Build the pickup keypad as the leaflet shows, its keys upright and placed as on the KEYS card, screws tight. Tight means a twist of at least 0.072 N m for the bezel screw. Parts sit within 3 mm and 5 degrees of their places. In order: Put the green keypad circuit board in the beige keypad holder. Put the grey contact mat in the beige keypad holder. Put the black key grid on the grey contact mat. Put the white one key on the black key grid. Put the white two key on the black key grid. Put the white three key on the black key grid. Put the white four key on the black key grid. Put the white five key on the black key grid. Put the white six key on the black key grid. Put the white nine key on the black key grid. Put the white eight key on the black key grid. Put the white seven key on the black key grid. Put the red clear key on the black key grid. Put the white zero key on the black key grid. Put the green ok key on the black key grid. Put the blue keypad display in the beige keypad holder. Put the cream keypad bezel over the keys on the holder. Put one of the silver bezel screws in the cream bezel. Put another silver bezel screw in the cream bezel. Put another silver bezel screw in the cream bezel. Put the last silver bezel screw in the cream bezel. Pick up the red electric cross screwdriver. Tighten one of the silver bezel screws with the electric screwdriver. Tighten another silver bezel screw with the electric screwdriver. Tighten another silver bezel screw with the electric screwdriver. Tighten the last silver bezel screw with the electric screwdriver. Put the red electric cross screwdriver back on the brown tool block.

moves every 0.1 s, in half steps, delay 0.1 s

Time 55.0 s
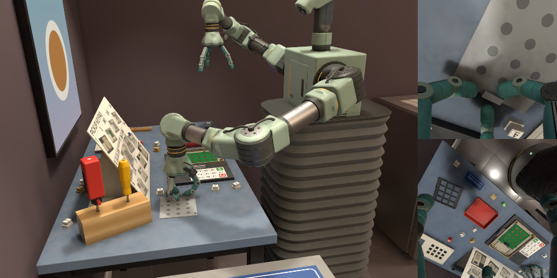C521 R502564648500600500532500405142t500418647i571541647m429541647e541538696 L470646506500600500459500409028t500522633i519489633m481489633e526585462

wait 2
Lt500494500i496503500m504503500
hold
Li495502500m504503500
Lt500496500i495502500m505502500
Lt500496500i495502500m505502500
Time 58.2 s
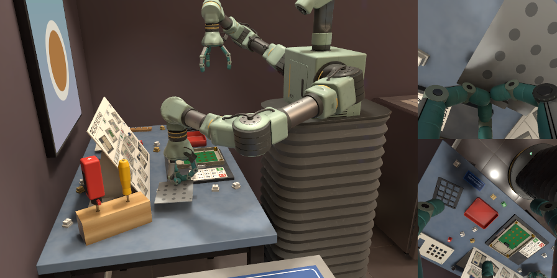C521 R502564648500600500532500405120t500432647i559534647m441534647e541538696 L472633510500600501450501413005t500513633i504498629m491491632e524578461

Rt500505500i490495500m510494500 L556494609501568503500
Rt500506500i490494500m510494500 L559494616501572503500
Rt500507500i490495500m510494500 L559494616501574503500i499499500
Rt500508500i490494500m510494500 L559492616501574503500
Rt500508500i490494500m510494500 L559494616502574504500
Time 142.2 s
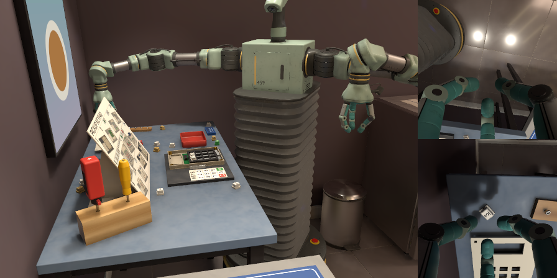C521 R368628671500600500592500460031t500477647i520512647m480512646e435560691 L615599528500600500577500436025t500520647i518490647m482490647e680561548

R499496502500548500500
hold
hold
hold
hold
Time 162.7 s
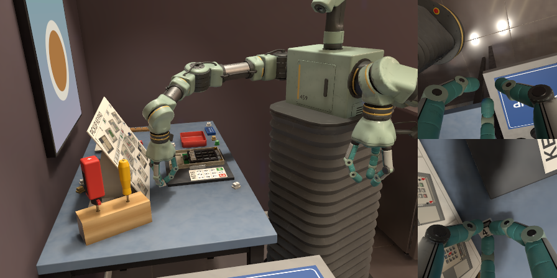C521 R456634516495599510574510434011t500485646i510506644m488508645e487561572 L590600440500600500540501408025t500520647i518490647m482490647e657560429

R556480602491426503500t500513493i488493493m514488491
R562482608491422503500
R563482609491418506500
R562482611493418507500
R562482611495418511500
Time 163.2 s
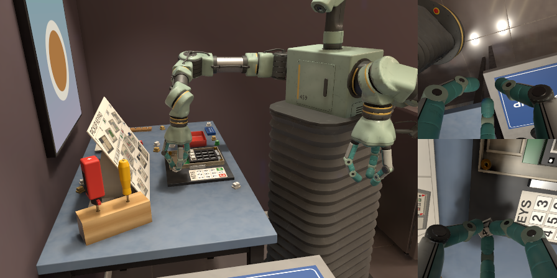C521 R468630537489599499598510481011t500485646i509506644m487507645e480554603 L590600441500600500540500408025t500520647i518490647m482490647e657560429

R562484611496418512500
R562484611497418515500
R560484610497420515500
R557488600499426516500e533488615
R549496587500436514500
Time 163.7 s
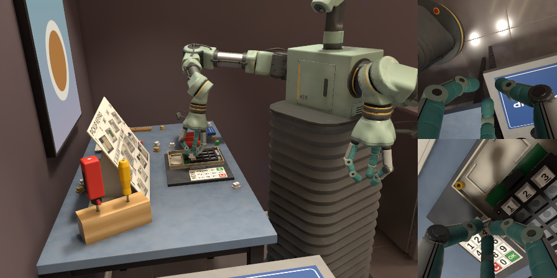C521 R480627559483598488590521538011t500485646i509506644m487507645e483550631 L590600441500600500540500408025t500520647i518490647m482490647e657560429

R534512560500456510500
R519528532i489493494m515488490
R508528513
hold
R502506501500500500500
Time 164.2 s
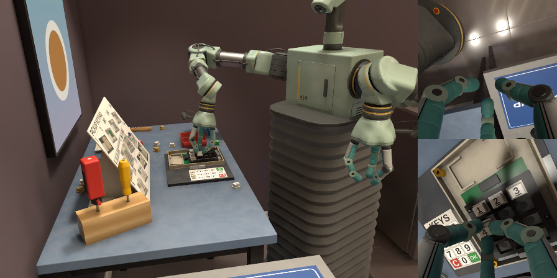C521 R486631568481597483577526559011t500485646i509506644m487507645e488552644 L590600441500600500540500408025t500520647i518490647m482490647e657560429

R502500501
hold
hold
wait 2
R500498500
hold
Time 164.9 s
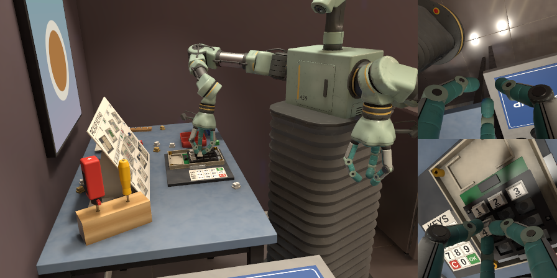C521 R486632568481597483577525559011t500485646i509506644m487507645e488552644 L590600441500600500540500408025t500520647i518490647m482490647e657560429

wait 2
R501500503489496505500
R501504506480494508500t499514493i490492494m515487490
R503506507480494508500
R503506507
R502506504
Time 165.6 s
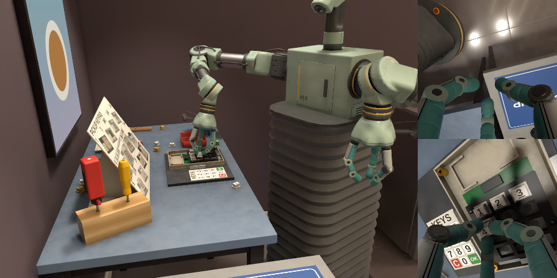C521 R486632568478594474574533559011t500485646i510506645m487507645e490555650 L590600441500600500540500408025t500520647i518490647m482490647e657560429

R502508501
R500508500
R502506501
R502502504
R503500507
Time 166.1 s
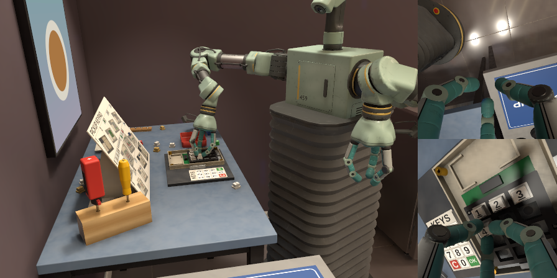C521 R486634568478594474574534558011t500485646i510506645m488507645e490556650 L590600441500600500540500408025t500520647i518490647m482490647e657560429

R504500508502500501500
R504500505504500501500t499514492i491493494m515487489
R506500502509500501500
R504500501510500500500
R501500498512500496500
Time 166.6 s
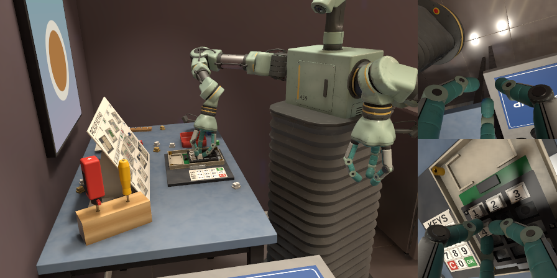C521 R486635569477594475573533559011t500485646i510506645m487507645e490556650 L590600441500600500540500408025t500520647i518490647m482490647e657560429

R499498497512500494500
R498498496512500494500
R497498498509500494500
R498498499
hold
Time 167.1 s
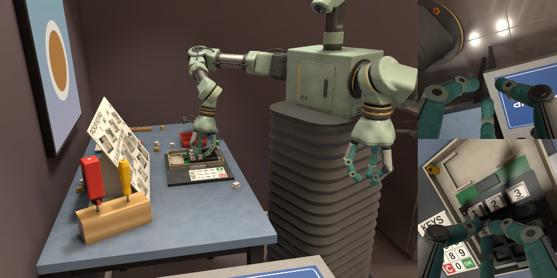C521 R486635569481597483574526562011t500485645i510505644m487507645e488554644 L590600441500600500540500408025t500520647i518490647m482490647e657560429

hold
hold
Rt499508497i496497498m508493495
Rt500499500i499500500m501500500
Rt500498500i501501500m499501500
Rt500498500i502501500m498501500
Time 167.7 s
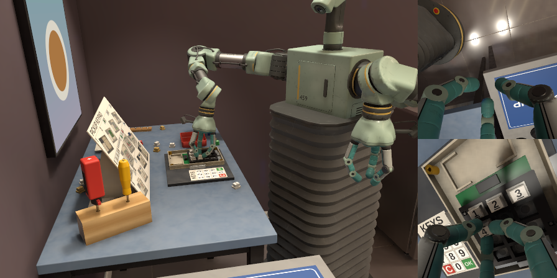C521 R486635568482597484575524562012t500484646i510506645m487507645e487554643 L590600441500600500540500408025t500520647i518490647m482490647e657560429

hold
Rt500499500
hold
R503496502
R503494502
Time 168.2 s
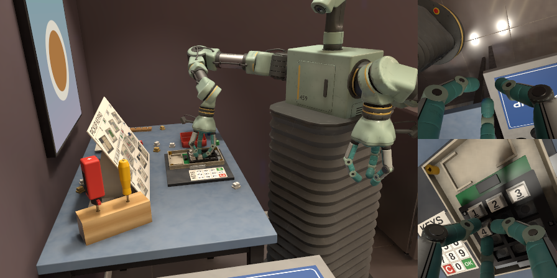C521 R486635568481597484575524562016t500482646i512507645m485508645e487554643 L590600441500600500540500408025t500520647i518490647m482490647e657560429

R503492502i501501500
R502482501i503502500m499501500e499482497
R502470501t500499500i504502501m498501501e501478498
R508460488501500498500i504502501m498502501
R522462469502500494500t500499501i503502501
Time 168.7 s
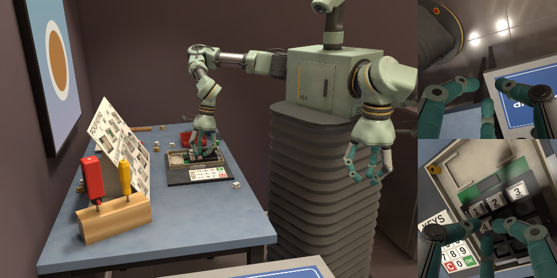C521 R486633568481597484575525562019t500482646i514508645m484509645e487552644 L590600441500600500540500408025t500520647i518490647m482490647e657560429

R538470438502502489500t500499501i502501501
R556484412503504485500
R567494393504504483500
R574498386504504483500e473500355
R575500384502506482500e483504355
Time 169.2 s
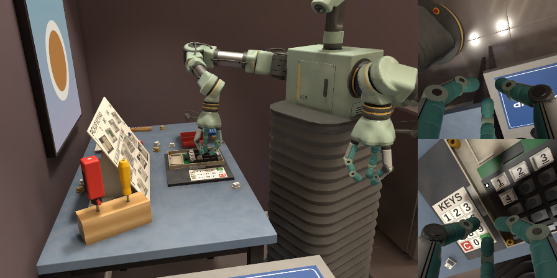C521 R494628555488598486577518561023t500480647i517510646m483510646e483549628 L590600441500600500540500408025t500520647i518490647m482490647e657560429

R577498385502506482500
R576498387502506482500
R574498386502504482500
R567500396502504482500
R556500415503504485500
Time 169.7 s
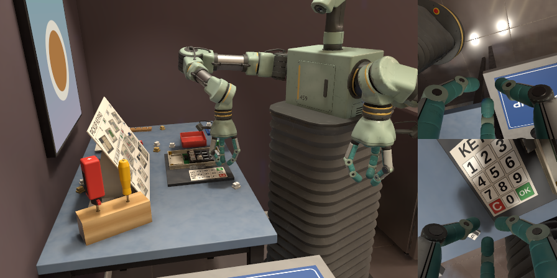C521 R509628531500599489581506558023t500480647i517510646m483510646e481551599 L590600441500600500540500408025t500520647i518490647m482490647e657560429

R539500444
R522498471499502494500
hold
R502498501498500499500
hold
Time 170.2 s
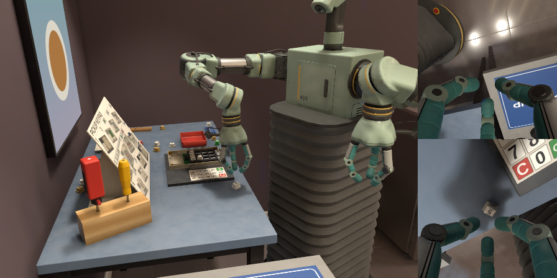C521 R517628518507599490582500557023t500480647i517510646m483510646e483553586 L590600441500600500540500408025t500520647i518490647m482490647e657560429

hold
hold
hold
R499512502t500496500i503502500m496502500
R499530502
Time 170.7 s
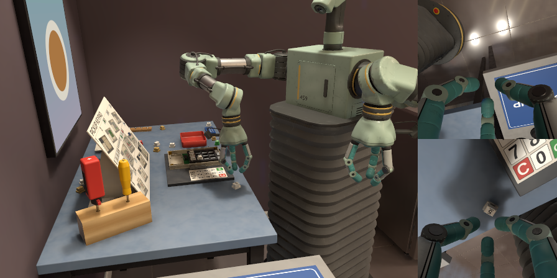C521 R517628518507599490582500557023t500480647i517510646m483510646e483554586 L590600441500600500540500408025t500520647i518490647m482490647e657560429

R498550503500502500500t500497500
R498560503
R501556503
R501542503
R501524503
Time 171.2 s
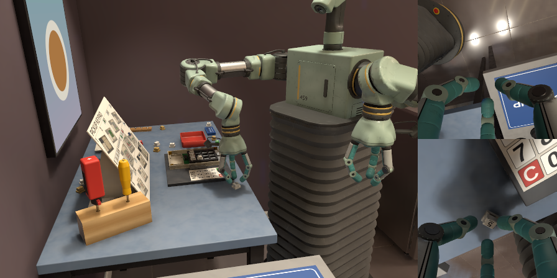C521 R516638518507599490583500556031t500477647i520512647m479512646e483560585 L590600441500600500540500408025t500520647i518490647m482490647e657560429

R501510503
hold
hold
hold
Rt500506500i496498500m507496500
Rm509495500
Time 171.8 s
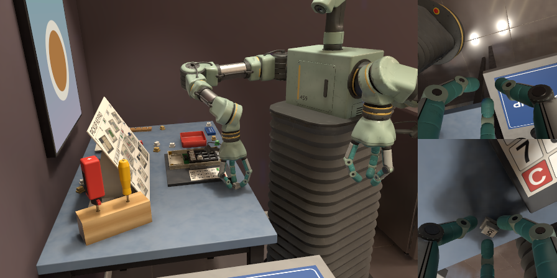C521 R516641518507599490583500556031t500477647i520512647m479512646e483562585 L590600441500600500540500408025t500520647i518490647m482490647e657560429

Rt500506500i496498500m506497500
Rt500506500i496497500m504497500
Ri496497500m502499500
Ri495497500m502499500
Rt500503498i495498497m505498497
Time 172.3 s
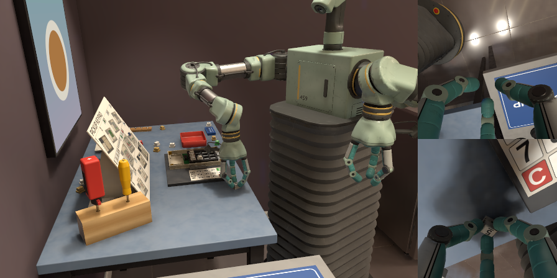C521 R516641518507599490583500556016t500486647i516508647m486507647e483562585 L590600441500600500540500408025t500520647i518490647m482490647e657560429

Rt500508495i489494493m512494493
Rt500510495i487493492m514492492
Rt500510495i485493492m514492492
Rt500511494i483492490m517491490
Rt500511494i482491489
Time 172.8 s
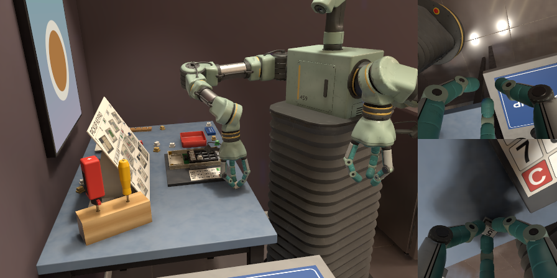C521 R516641518507599490583500556011t500489645i514507646m488506645e483562585 L590600441500600500540500408025t500520647i518490647m482490647e657560429

hold
Rm517493490
R501488503m518493490
R501468503
R495454514500512500500
R486454531500530500500
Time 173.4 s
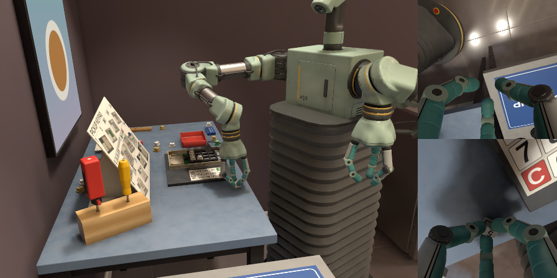C521 R516640518507599490583500556010t500489645i514507646m488505645e483561585 L590600441500600500540500408025t500520647i518490647m482490647e657560429

R471462556501554503500
R459474576501574503500e484490584
R453480589499586502500e485496599
R450484594497592501500e488498609
R449484596496594499500
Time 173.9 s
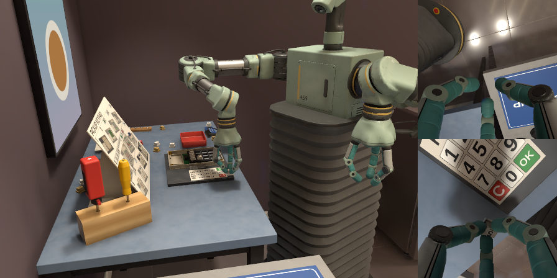C521 R510633529502599488598501522010t500489645i514507646m488505645e480558598 L590600441500600500540500408025t500520647i518490647m482490647e657560429

R449484596496596499500
R449486596494596498500i482492490m518494490
R449486596491596499500
R449486596491596499500
R449484596488596499500
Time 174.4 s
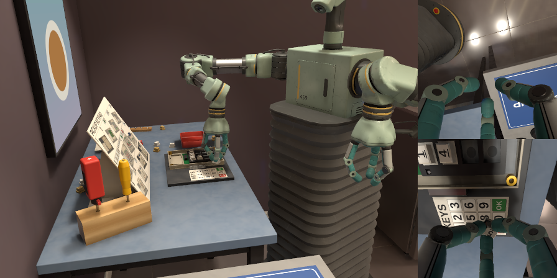C521 R500630548493599486589499455010t500489645i514507646m488505645e481560622 L590600441500600500540500408025t500520647i518490647m482490647e657560429

R450484597487594498500
R450486597484594499500e541508613
R452488591485588497500e543506603
R458496578485578497500e541504589
R469508559489558498500i481492489m519495490
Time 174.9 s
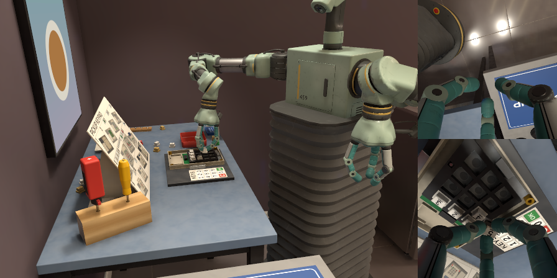C521 R489627568484597484541491409010t500489645i514507646m488505645e489562647 L590600441500600500540500408025t500520647i518490647m482490647e657560429

R481526535493534500500
R493530517
hold
hold
R502500501
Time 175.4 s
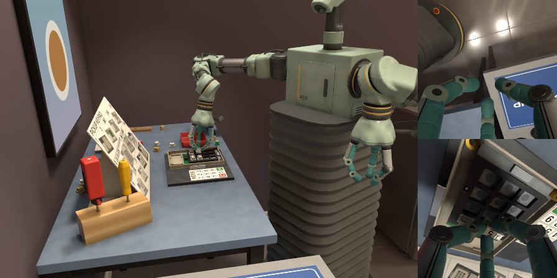C521 R484631576481597483515486402010t500489645i514507646m489506645e493564655 L590600441500600500540500408025t500520647i518490647m482490647e657560429

R502498501500500500500
hold
R502498501498500499500
R499502502492500490500
R498506503488498482500
R497508505488498482500
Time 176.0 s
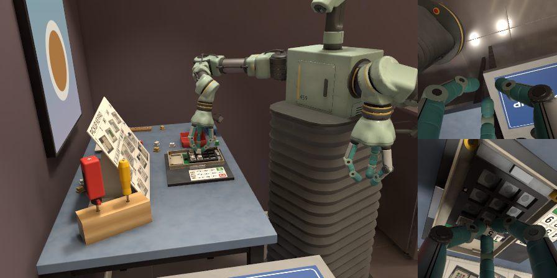C521 R484632576483597481515484402010t500489645i514507646m489506645e494564656 L590600441500600500540500408025t500520647i518490647m482490647e657560429

R498506503t500509496i480493489m519495489
R501506503
R502506501
R502508501
R502506501
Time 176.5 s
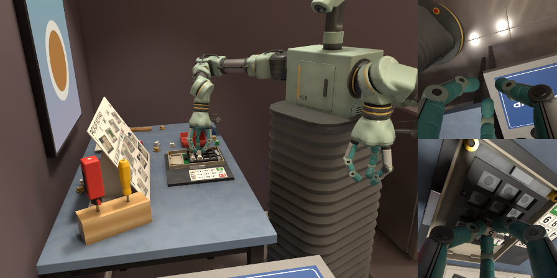C521 R484634576490597477515479403010t500490645i514507646m489506645e496566659 L590600441500600500540500408025t500520647i518490647m482490647e657560429

R502504504t500508496i481493490m519495490
R504500505502500501500
hold
R505500503504500501500t500506496i482494489m518495490
R506500502507500500500
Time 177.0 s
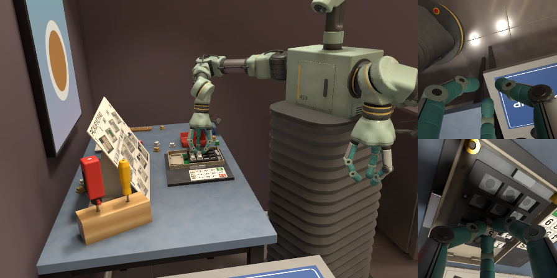C521 R484635576489597478515480403010t500490645i514508646m489506645e496566659 L590600441500600500540500408025t500520647i518490647m482490647e657560429

R504500501510500500500t500506497i482494490m517496491
R503500499512500496500t500507497i480493489m519495490
R499500497513500495500t500507496i480492488m519495489
R499498497512500494500m520495489
R499498497509500494500i479492488
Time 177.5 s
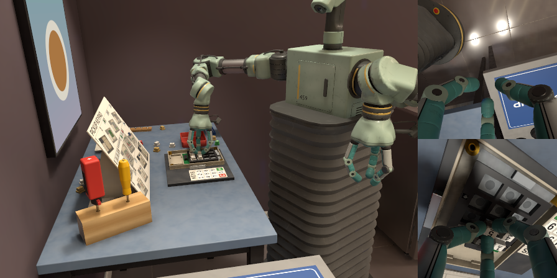C521 R485635576492599486514487402010t500490645i514508645m489506645e492566654 L590600441500600500540500408025t500520647i518490647m482490647e657560429

Ri480493489
R500498500
Rt500507497
hold
hold
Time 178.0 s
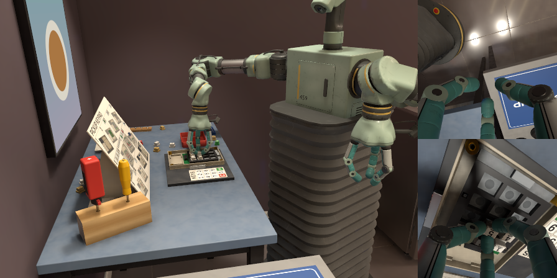C521 R484635576494599488514489402010t500490645i514508645m489506645e492565652 L590600441500600500540500408025t500520647i518490647m482490647e657560429

hold
Rt500504498i489496495m511497495
Rt500500499i499500500m501500500
Rt500498500i501501500m499501500
Rt500497500i502501500m498501500
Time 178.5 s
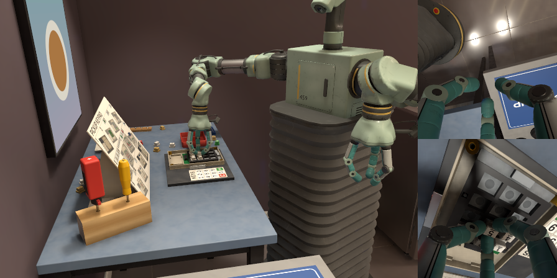C521 R484635576493599488514489402012t500489645i515508646m488507646e492565652 L590600441500600500540500408025t500520647i518490647m482490647e657560429

Rt500496500i502502499m497502499
Rt500497500m497502500
hold
Rm497502501
hold
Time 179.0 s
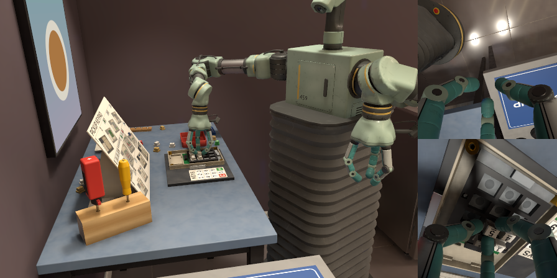C521 R484635576494599488514489402018t500485645i517510645m487508645e492565652 L590600441500600500540500408025t500520647i518490647m482490647e657560429

Ri498499500m496502501
R502494501
R502490501
R502482501m496501502
R499472502m496501502
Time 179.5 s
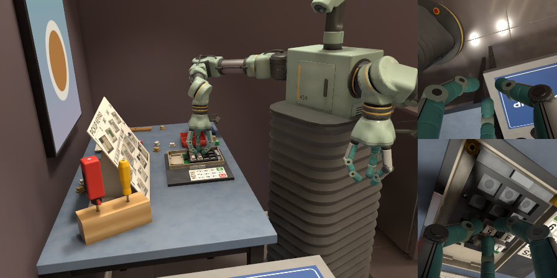C521 R485635576493599488514489402019t500485645i516509645m485509645e492565652 L590600441500600500540500408025t500520647i518490647m482490647e657560429

R499462502t500498501i501500501m499500501
R502456501t500497501
R502460501t500496501i501501501
R502474501t500497501i501501500
Ri501501500
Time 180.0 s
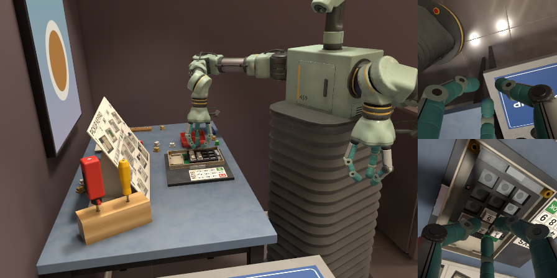C521 R484627576493599488514489402023t500481646i517510646m482510646e492562653 L590600441500600500540500408025t500520647i518490647m482490647e657560429

hold
Rt500499500
Rm500501500
R502498501503500499500
R497500501510500492500
R490502500519500484500
R484504499527500475500
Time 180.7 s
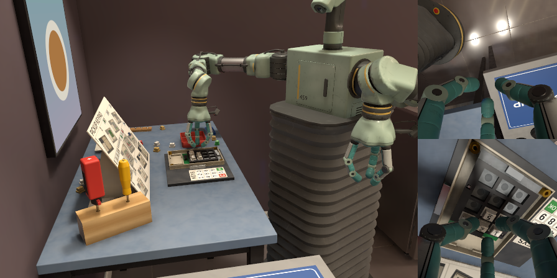C521 R484627576494599490514491401025t500479646i518510646m483510646e491562652 L590600441500600500540500408025t500520647i518490647m482490647e657560429

R482504498532498471500e466484426
R485508497528498473500e470488431
R488514499524500480500e478494444
R496520502514500487500e486502464
R499520504
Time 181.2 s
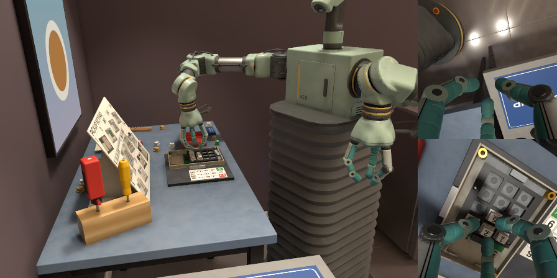C521 R481629576514599510515508401025t500479646i518510646m483511646e485560638 L590600441500600500540500408025t500520647i518490647m482490647e657560429

R501516503
R502512504
R503508502
R507502505
hold
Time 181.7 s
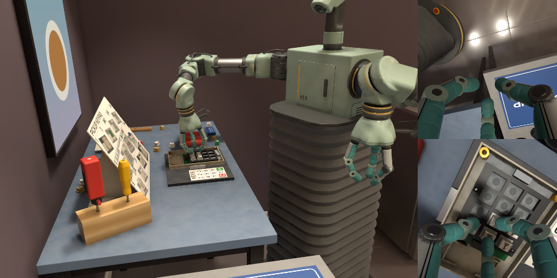C521 R481632576515598512515509402025t500479646i518510646m483510646e485561638 L590600441500600500540500408025t500520647i518490647m482490647e657560429

R505500503
R504500501
hold
R504500501m499500501
R503500502
R502500504m498501501
R499500504
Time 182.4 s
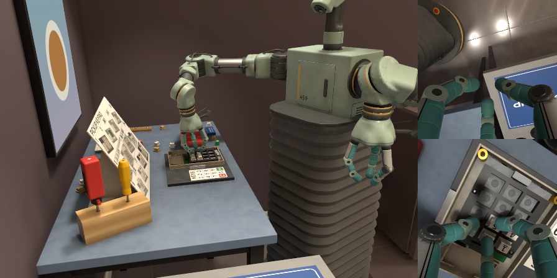C521 R482633576515598511515509402024t500479646i518510646m483509646e485561638 L590600441500600500540500408025t500520647i518490647m482490647e657560429

hold
R501500503
R502502501
Rm497501501
Rm496501502
Rm496502502
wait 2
R501490503499500502500
R497480501498500503500m495503503
R492476494492500512500
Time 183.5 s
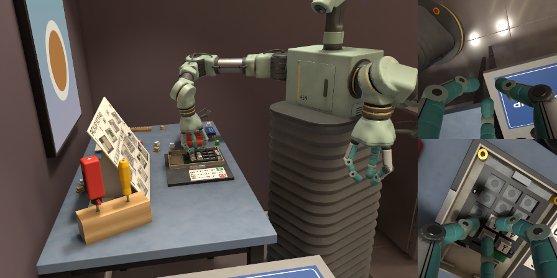C521 R482632576514598511515509401026t500479646i518510646m481511647e485561638 L590600441500600500540500408025t500520647i518490647m482490647e657560429

R487480491485500519500m501500500
R485488487481500524500
R485492490482500522500m503498498
hold
hold
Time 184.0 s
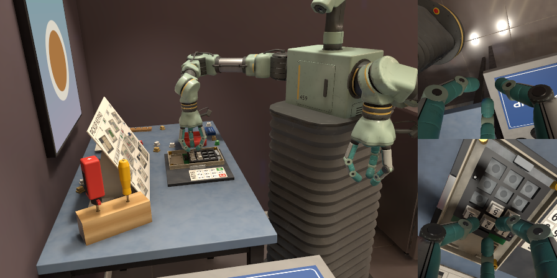C521 R479629574502600502514501401025t500479646i518510646m482511647e486561642 L590600441500600500540500408025t500520647i518490647m482490647e657560429

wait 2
R502498501
R502498501
R502490501t500497500i503501500m497502500
R502476501
R502462501i502501500
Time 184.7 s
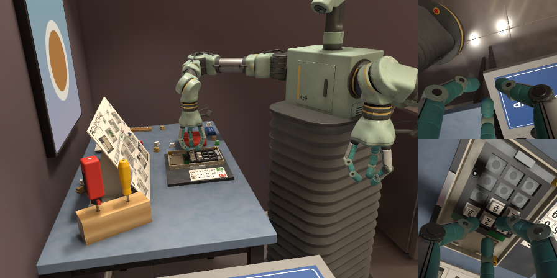C521 R478629574500600500514500401027t500478646i519511646m481511646e487561643 L590600441500600500540500408025t500520647i518490647m482490647e657560429

R502456501
R502462501
R501476503
R501488503
hold
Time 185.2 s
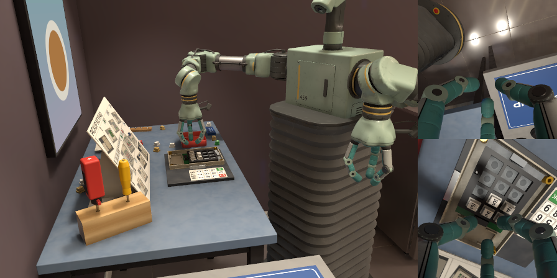C521 R478622574500600500514500401031t500476646i520511646m479512647e487557643 L590600441500600500540500408025t500520647i518490647m482490647e657560429

hold
B500500499
B500497492
B501491478
B502485461
B502479447
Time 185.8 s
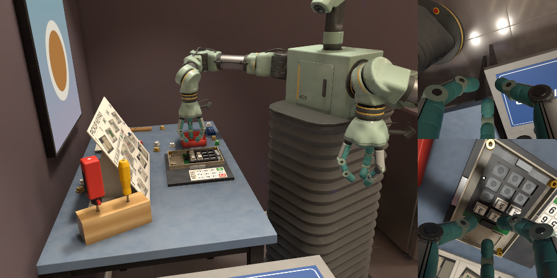C521 R477622583500600501509501400031t500477646i520511646m479512647e490557653 L582600444499600501534501406025t500520647i518490647m482490647e647560429

B502475436
B502472429
B502471427
R506494499499500502500 B502472429
B502475434
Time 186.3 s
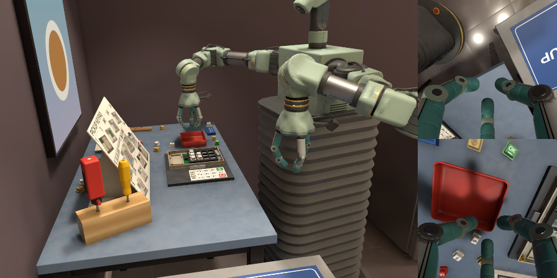C521 R476622627500600500484500401031t500476646i520511646m479512647e506557691 L544599467500600500510500401025t500520647i518490647m482490647e604560436

R504496498 B502479443
B502483457
B502489472
hold
hold
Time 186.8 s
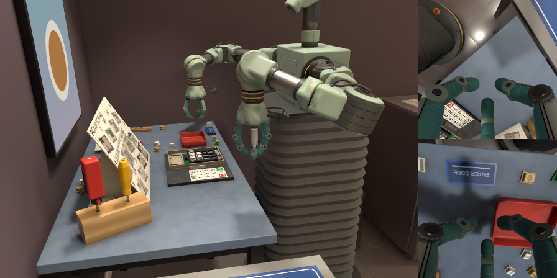C521 R481622651500600499471500404031t500476646i520511646m479512647e519557709 L526599484500600500497500400025t500520647i518490647m482490647e582560443

hold
hold
hold
hold
R493502493497484501500
